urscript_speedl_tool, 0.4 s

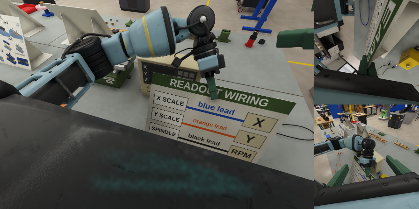R 223 82 218, -55 44 71, 73 -16 66, 110. L 179 319 273, 33 77 -55, 26 49 83, 3. Base. Head 17 54. Camera 574, 0 80 59, 100 0 0

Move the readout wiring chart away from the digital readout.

speedl(in_tool([0.000, 0.000, 0.000, 0.00, 0.00, 0.00]), a=5) # right
rq_move(0) # right
speedl(in_tool([-0.133, 0.007, 0.070, 0.00, 0.00, 0.00]), a=5) # left
rq_move(255) # left
set_base([0.000, 0.000, 0.000])
set_head([0.00, 0.00])
